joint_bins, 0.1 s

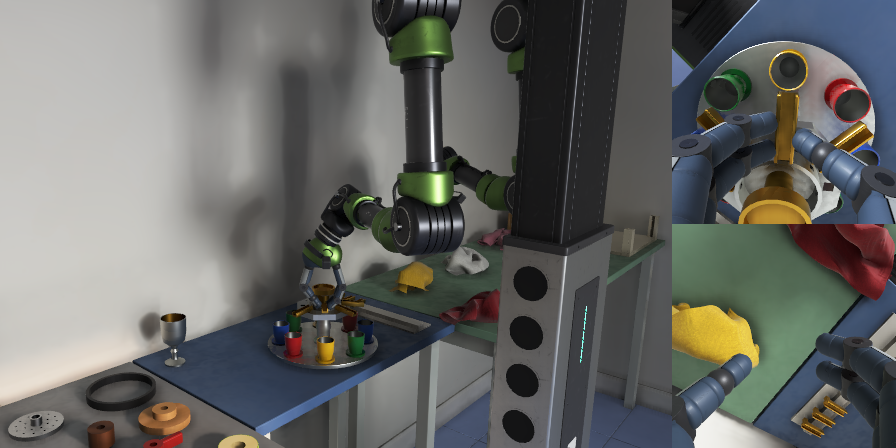R joints 21 -15 118 -20 -67 -150, 390 -376 1003, 0 0 -100, -65 76 0, 47, tips 0 -33 146, 12 31 147, -12 31 147. L joints -28 -17 109 -36 -81 -105, 360 135 938, -4 -3 -100, 72 70 -5, 10, tips 0 15 145, 12 -13 146, -12 -12 146. Torso joints 819. Base. Camera -530 1118 1410, 64 -74 -21, -75 -66 1

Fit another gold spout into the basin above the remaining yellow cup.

128 128 128 128 128 128 96 128 128 128 128 128 128 128 128 128 128 127 129 129 130 125 0 128 128 128 128 128 128 128 128 128 128 128 128 128
